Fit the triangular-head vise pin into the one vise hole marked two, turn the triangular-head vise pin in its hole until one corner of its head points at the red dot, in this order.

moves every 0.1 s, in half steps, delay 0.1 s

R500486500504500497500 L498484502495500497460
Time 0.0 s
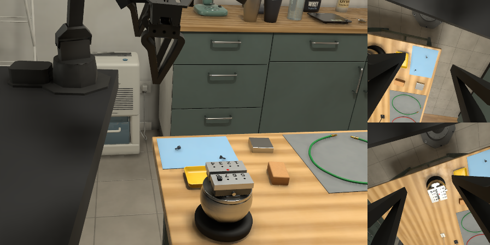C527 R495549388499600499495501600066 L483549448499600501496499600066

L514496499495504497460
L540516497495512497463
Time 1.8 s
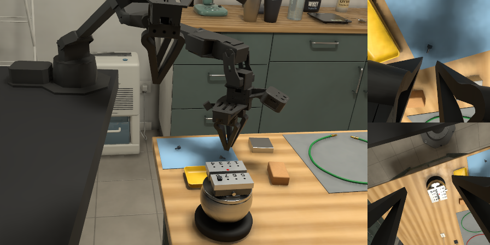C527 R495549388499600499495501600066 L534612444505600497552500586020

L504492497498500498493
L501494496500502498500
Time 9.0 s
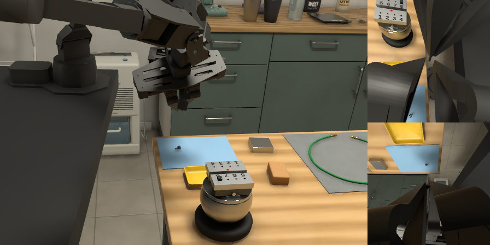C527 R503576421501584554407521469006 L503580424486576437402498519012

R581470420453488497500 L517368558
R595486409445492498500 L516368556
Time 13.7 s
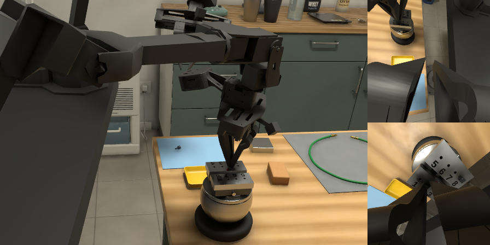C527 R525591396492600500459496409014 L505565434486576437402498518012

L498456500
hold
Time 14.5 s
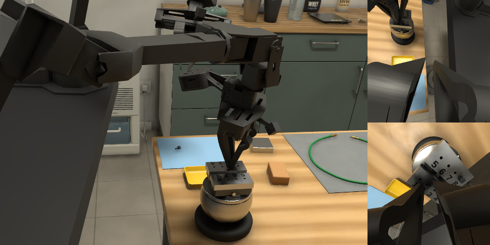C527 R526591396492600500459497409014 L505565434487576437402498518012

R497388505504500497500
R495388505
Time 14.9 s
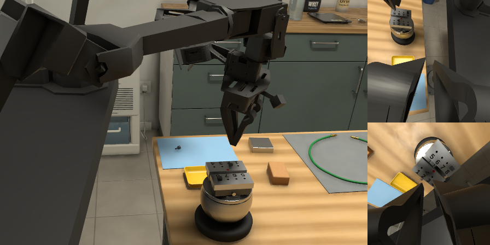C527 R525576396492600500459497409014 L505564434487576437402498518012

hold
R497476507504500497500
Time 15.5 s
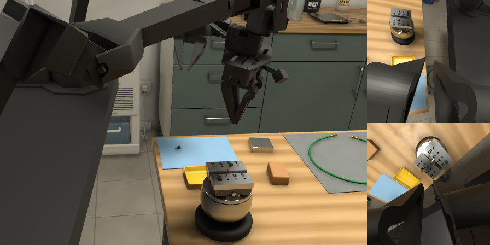C527 R525571396492600500459497409014 L505564434487576436402498518012

hold
hold
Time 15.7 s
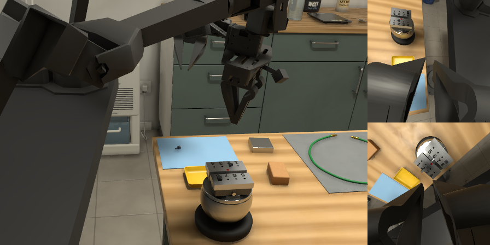C527 R525571396492600500459497409014 L505564434487576436402498518012

hold
hold
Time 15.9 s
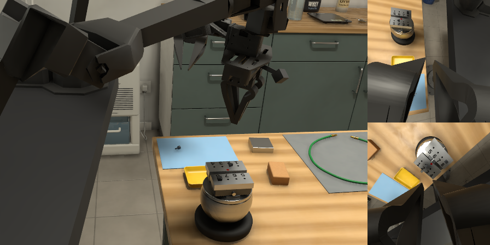C527 R525571396492600500459497409014 L505564434487576436402498518012

done
